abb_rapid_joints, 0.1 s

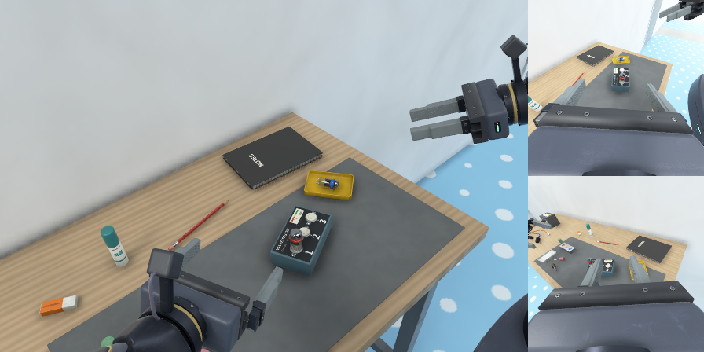R joints 49 -18 19 140 87 46 54, 394 -225 244, 83 43 -35, 45 -89 -5, 50. L joints 18 18 0 110 59 63 49, 464 151 205, 31 -88 -36, -95 -30 -6, 110. Torso joints 454. Camera 202 344 631, 53 -54 -66, -75 -66 -7
T_ROB_R: MoveAbsJ [49.3,-17.9,18.8,139.6,86.7,46.2,53.9], vmax, fine, tool0;
T_ROB_R: g_MoveTo 49.9;
T_ROB_L: MoveAbsJ [18.1,18.4,0.2,109.6,59.1,63.1,49.2], vmax, fine, tool0;
T_ROB_L: g_MoveTo 110.0;
Set_torso [453.8];

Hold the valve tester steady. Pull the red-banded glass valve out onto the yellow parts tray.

T_ROB_R: MoveAbsJ [45.0,-15.7,32.4,138.5,85.6,32.4,60.9], vmax, fine, tool0;
T_ROB_L: MoveAbsJ [11.4,20.3,0.9,110.4,55.4,53.5,55.6], vmax, fine, tool0;
